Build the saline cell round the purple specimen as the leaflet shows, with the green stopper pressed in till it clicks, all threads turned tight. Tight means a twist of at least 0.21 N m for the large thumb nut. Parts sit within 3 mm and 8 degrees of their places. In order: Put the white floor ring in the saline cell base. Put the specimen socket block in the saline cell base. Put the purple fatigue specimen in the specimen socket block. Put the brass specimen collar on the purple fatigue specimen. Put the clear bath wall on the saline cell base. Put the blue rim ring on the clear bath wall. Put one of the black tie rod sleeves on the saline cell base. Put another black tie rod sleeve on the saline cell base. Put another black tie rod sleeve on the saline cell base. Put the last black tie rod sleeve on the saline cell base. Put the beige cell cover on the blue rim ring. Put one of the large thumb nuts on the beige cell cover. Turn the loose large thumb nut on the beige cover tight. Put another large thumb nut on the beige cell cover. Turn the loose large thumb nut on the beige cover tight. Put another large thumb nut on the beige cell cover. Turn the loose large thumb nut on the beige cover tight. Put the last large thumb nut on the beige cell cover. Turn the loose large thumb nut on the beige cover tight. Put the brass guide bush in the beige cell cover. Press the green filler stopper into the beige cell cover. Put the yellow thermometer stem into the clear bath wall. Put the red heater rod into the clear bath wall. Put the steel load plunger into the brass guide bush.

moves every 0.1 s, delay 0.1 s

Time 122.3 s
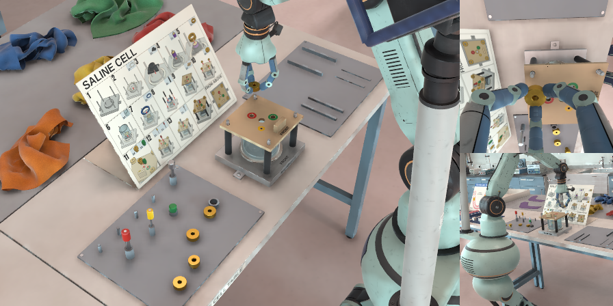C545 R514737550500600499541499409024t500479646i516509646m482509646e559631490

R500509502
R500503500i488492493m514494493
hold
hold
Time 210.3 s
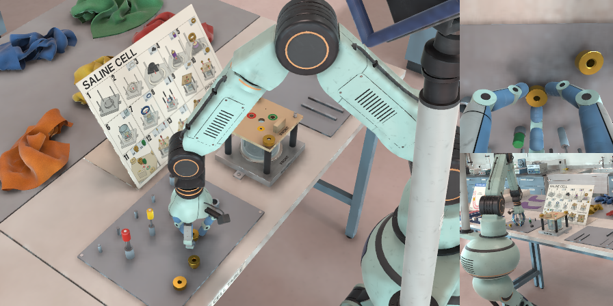C545 R476774461500600500408500461028t500479647i519511647m480512647e530641459

Rt500506498i494497497m506496497
Rt500510495i489494494m511493494
Rt500510496i490495495
Ri491495496
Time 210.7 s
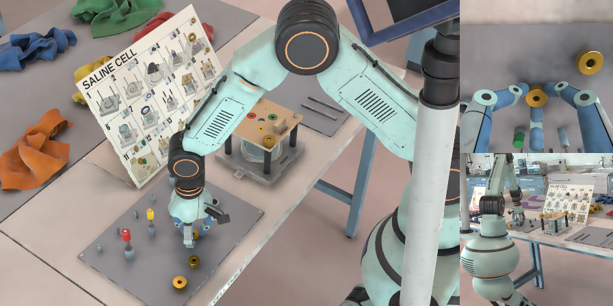C545 R476774461500600500408500461025t500481647i517510646m481511647e529641459

R500495500m512494495
R500487500i492494496
R502478504500498500500
R504472510500495500500
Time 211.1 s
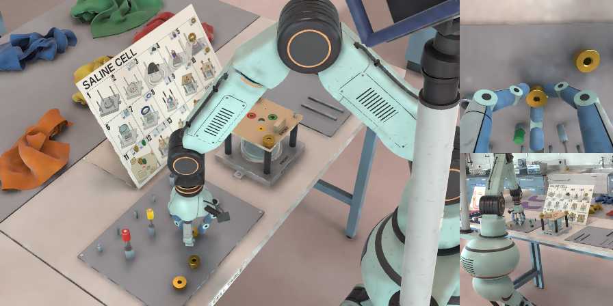C545 R476770461500600500408500461025t500481647i517510646m481512647e533638459

R506469520500490500500t500509496i489494495m512492494
R509468530500482500500t500510495i488494494m513491493
R511471536500475500500t500511495i486493493m514490493
R512474538501470499500
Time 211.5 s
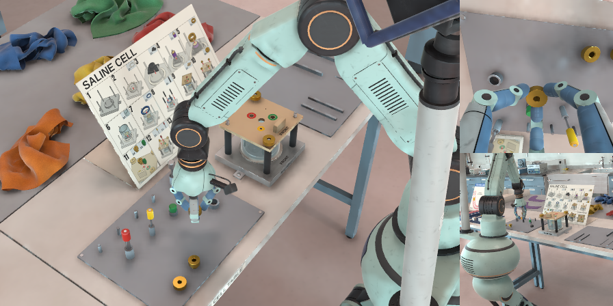C545 R479756471499600500418499442025t500481646i517510646m481511646e542631464

R511477538501467499500
R510479537501466500500m515491493
R510482535501466500500
R511484533500466499500
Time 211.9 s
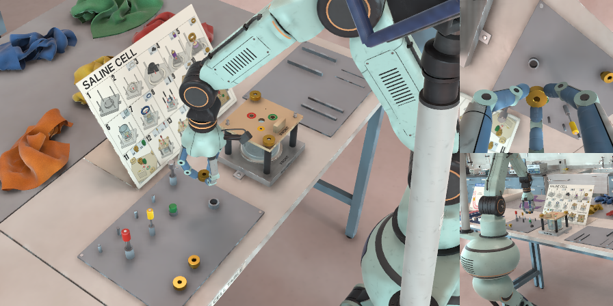C545 R484746488499600500455500410024t500481646i517510646m481511647e550627468

R510484534500465499500
R510485535501465500500
R511486535501466500500
R511486536501466499500
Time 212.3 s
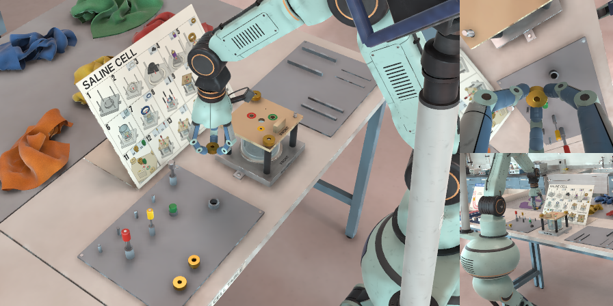C545 R489740502499600500506500400024t500481646i517510646m481511647e554626472

R511488538501466499500
R511491540501468500500
R511496538500473500500
R509504531500481500500i488492494
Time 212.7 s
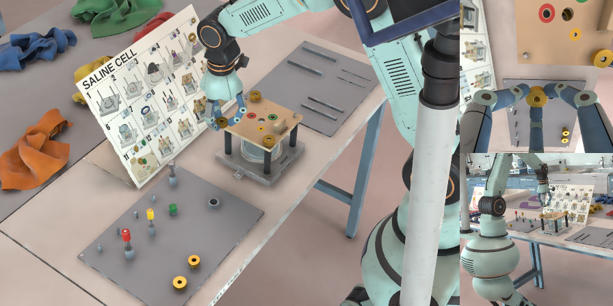C545 R494735519500600500552500414024t500481646i517510646m481511647e556627477

R506512521501488500500
R503515510501494500500
R501512503
hold
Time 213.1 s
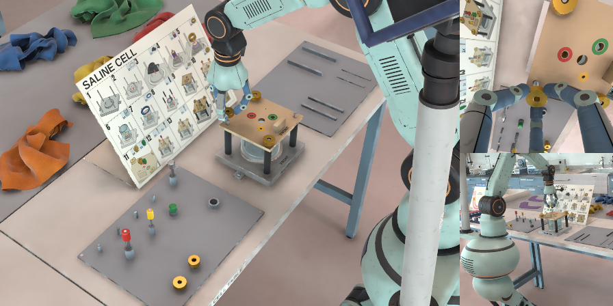C545 R497740527500600500565500424024t500481646i517510646m481511647e554629481

R500501500
hold
hold
R500500500
R500502500
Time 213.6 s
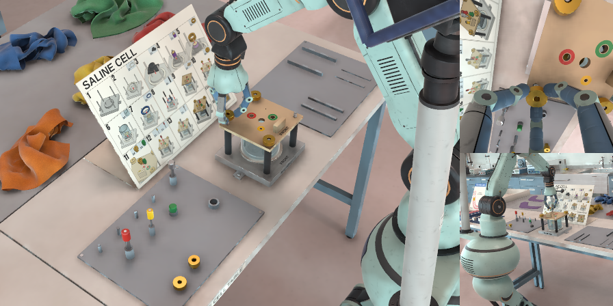C545 R496741527500600500564500424024t500481646i517510646m481511647e554629481

R499504501
R499505501
R499505500
R500505500
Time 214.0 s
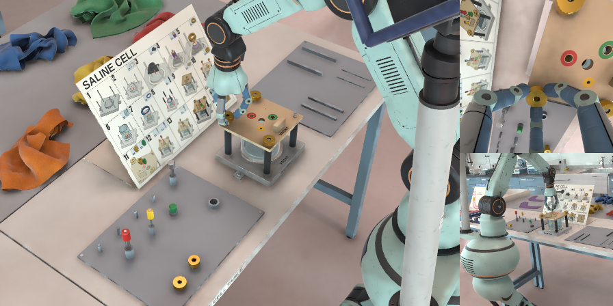C545 R496743527500600500564500423024t500481646i517510646m481511647e553630482

R500505500
R500504500
R500503500
hold
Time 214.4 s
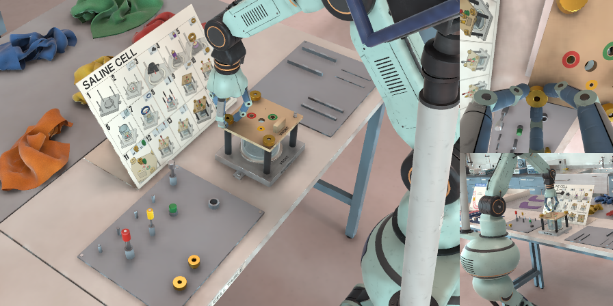C545 R496745527500600500564500423024t500481646i517510646m481511647e552631482

hold
R500501500500509500500
R500501499500520500500t499510496i489493494m513492493
R500501499500536500500m513492494
R500501500500551500500t499509496i488496495m512491494
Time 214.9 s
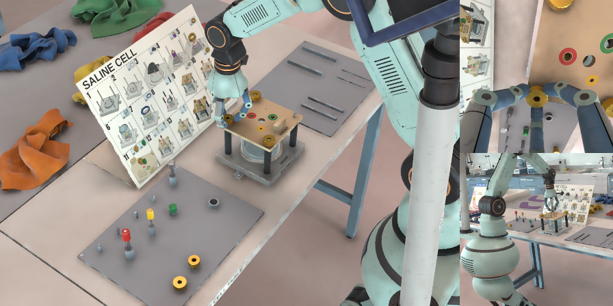C545 R496745527500600500547500412024t500481646i518508646m482512646e552631482

R500500500500557500500
R500500499500559500500m511491494
R500500499500559500500
R500500500500560500500
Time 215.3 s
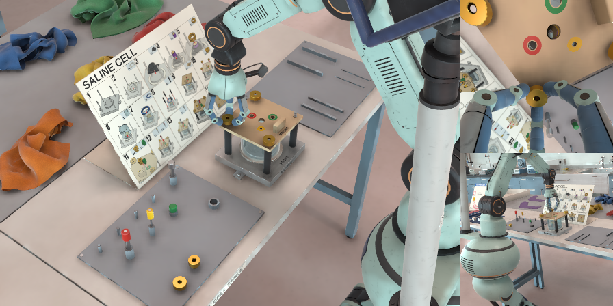C545 R496745527500600500464500407025t500481646i518508646m482511646e552630482

R500500500500558500500
R499500500500558501500i488497495
R499500500500559501500m510491494
R500500500500560501500
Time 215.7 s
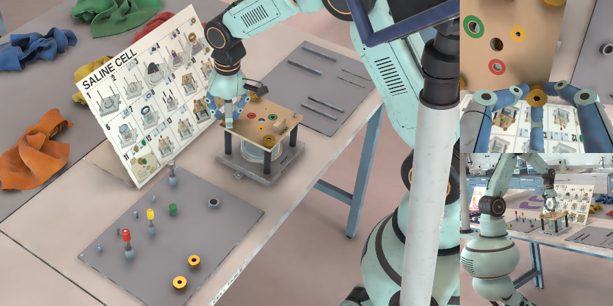C545 R496745527500600500405500469025t500480646i518509646m482511646e552630482

R499500500500559500500
R499500500500560500500
R500500501500558501500
R500500501500559501500i488498496m511491495
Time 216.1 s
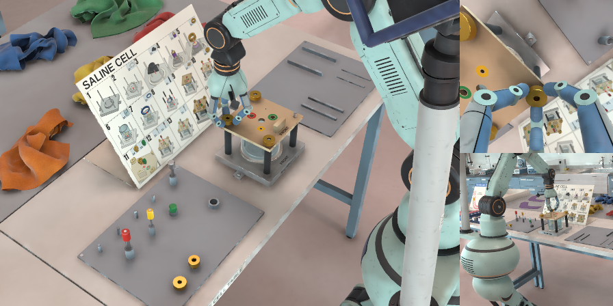C545 R496745527500600500415500553025t500480646i518509646m482511646e552631482

R500500501500560501500
R500500501500559500500
R500500501500558500500
R501501501500558501500
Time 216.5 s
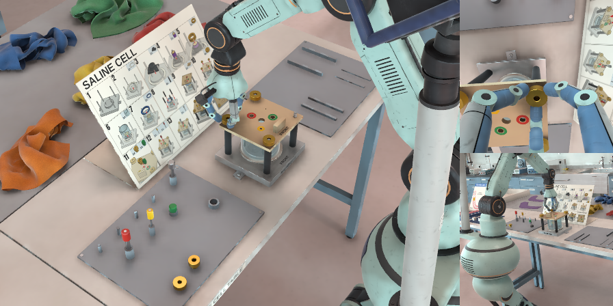C545 R496745527500600500487500599025t500480646i518510647m481510647e552631482

R501500501500560501500
R501500501500558500500
R501501500500558500500
R501500500500558500500
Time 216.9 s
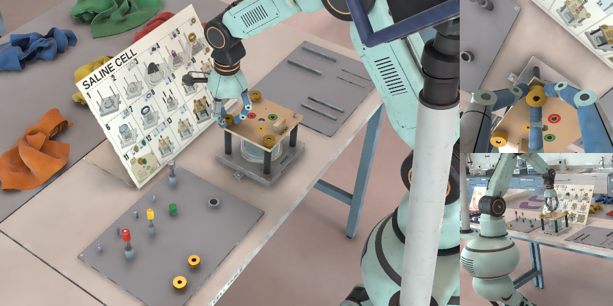C545 R496745527500600500569500572025t500480646i517510647m481510647e552631482

R501500500500560500500
R501501500500559500500
R501500500500558500500
R501500499500555500500i488496495m512493495
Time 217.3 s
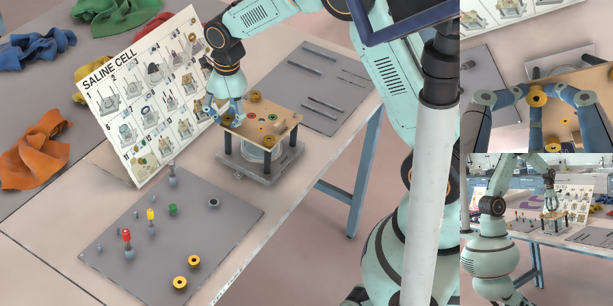C545 R496745527500600500600500493025t500480646i517510647m481510647e552631482

R501500499500535500500
R501500499500513500500
hold
hold
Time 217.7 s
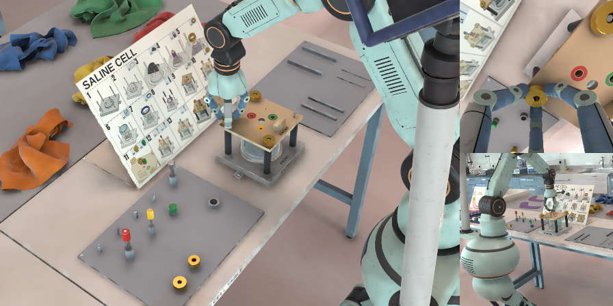C545 R496745527500600500588500452025t500480646i517510647m481510647e552631482

R501500499500498500500t500505498i494498497m506496497
R500500499500494500500t500501500i499500500m501500500
R500500499500487500500t500498500i502501500m498501500
R500500499500478500500t500496500i504502500m496502500
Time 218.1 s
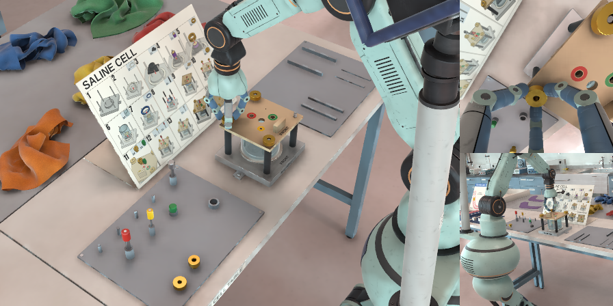C545 R496745527500600500590500457026t500479647i518511647m481510647e552631482

R500500500500462500500t500495500i505503500m495503500
R500500500500448500500t500495500m497502500
R500500500500442500500t500497500
R500500500500442500500i501500500
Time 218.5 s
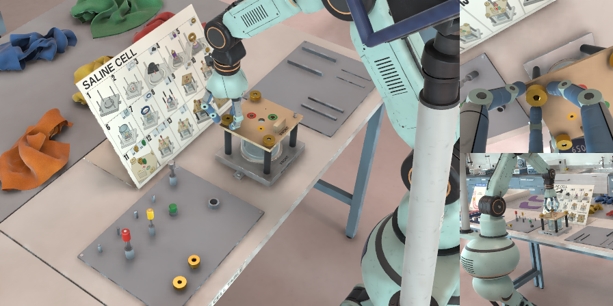C545 R496745527500600500598500518037t500474647i523513647m477513647e552631482

R500500500500442500500
R500500500500441499500
R500500500500441499500
R500500500500442500500
